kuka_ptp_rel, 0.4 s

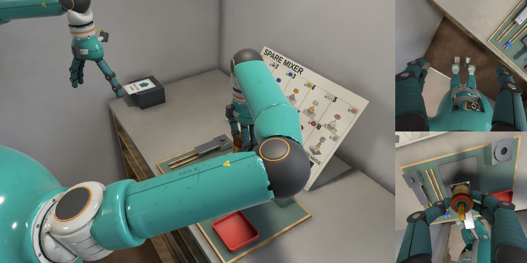R joints 127 91 -88 98 108 -93 168, 509 -353 161, 0 0 -100, -68 -73 0, 33, tips 0 -25 144, 12 25 146, -12 24 146. L joints 150 55 -84 96 -55 96 -15, 436 49 281, 0 0 -100, 0 -100 0, 126, tips 0 75 145, 12 -74 147, -12 -74 147. Torso joints 369. Base. Camera -107 -548 714, 69 37 -62, 45 -89 -3

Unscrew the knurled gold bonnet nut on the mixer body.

R: PTP_REL {A1 0.37, A2 -0.11, A3 -0.19, A4 -0.13, A5 0.13, A6 -0.29, A7 -10.87}
R: GRIP(17.6)
R: SET_thumb({thumb_x 0.0, thumb_y 5.5, thumb_z -4.1})
R: SET_index({index_x 0.0, index_y -5.0, index_z -1.7})
R: SET_middle({middle_x 0.0, middle_y -5.8, middle_z -1.9})
L: PTP_REL {A1 0.01, A2 0.06, A3 0.01, A4 0.09, A5 0.01, A6 -0.02, A7 0.03}
